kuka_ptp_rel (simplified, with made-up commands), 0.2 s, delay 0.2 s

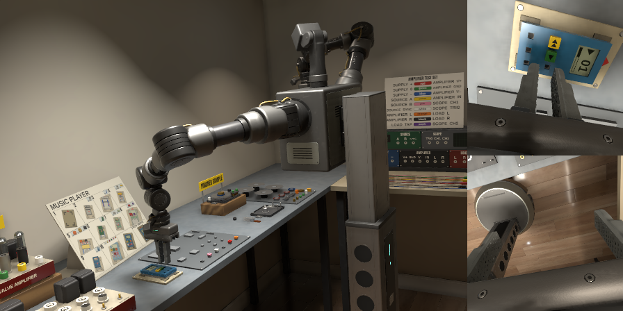R joints 9 135 5 128 -69 43 135, 305 -465 436, 0 0 -100, 0 -100 0, 110. L joints 85 69 -113 101 -63 -7 33, 412 505 51, 0 0 -100, 100 4 0, 16. Torso joints 790. Base. Camera -642 1603 623, 55 -82 -16, -83 -55 -9

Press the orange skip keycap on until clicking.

R: PTP_REL {A1 0.04, A2 -0.14, A3 -0.05, A4 0.19, A5 0.04, A6 -0.18, A7 0.14}
L: PTP_REL {A1 -0.61, A2 -5.12, A3 -0.12, A4 6.18, A5 -1.12, A6 -3.44, A7 10.83}
L: GRIP(21.2)
SET_torso({t1 1.2})
